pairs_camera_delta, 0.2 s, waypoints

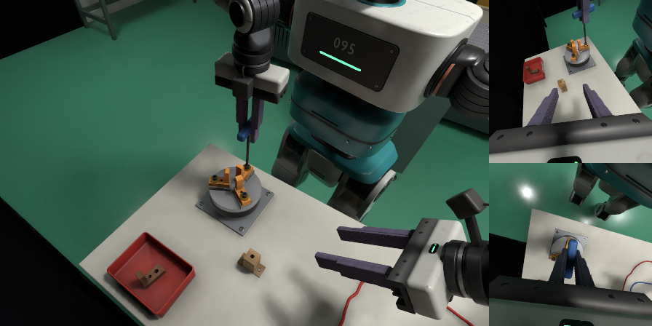R 9 -64 622, -2 65 76, 89 36 -28, 17. L 152 140 471, -59 9 80, 69 -46 56, 60. Base. Camera 634, 2 -65 -76

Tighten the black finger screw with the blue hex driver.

R: position x=+0 y=+0 z=+0 rotation rx=-0.4 ry=+4.6 rz=+5.4 grip=-17 | L: position x=+0 y=+0 z=+0
